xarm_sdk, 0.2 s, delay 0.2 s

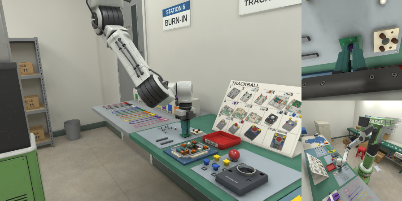R 677 -65 30, 0 0 -100, 100 1 0, 11. Base. Camera 15 -918 440, 47 86 -22, 87 -49 -5
arm.set_servo_cartesian([677.0, -64.9, 29.9, 179.9, -0.1, 90.7])
arm.set_gripper_position(97)
base.move(0.0, 0.0, 0.0)

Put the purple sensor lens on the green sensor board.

arm.set_servo_cartesian([677.1, -64.9, 29.5, 179.9, 0.0, 90.7])
arm.set_gripper_position(232)
base.move(0.1, 0.0, 0.0)
